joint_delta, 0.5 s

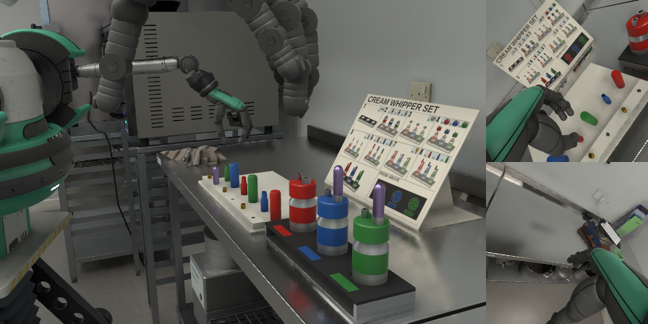R joints 120 95 -72 121 -90 101 -146, 339 -403 398, -1 0 -100, 98 -19 -1, 96, tips 15 -12 123, 21 106 124, 4 106 125, -13 107 122, -28 104 102. L joints 91 109 -88 110 94 -54 -5, 384 511 184, 1 0 -100, -100 8 -1, 27, tips 15 -26 125, 24 -68 125, 6 -68 125, -10 -40 66, -22 -39 60. Torso joints 345. Base. Camera 351 -692 426, 5 97 -25, 100 -6 -3

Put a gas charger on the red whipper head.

R499502499502499498500500 L548523406307659491183500t500501500i500500500m500500500r500500499l500500500 T501 B500500500
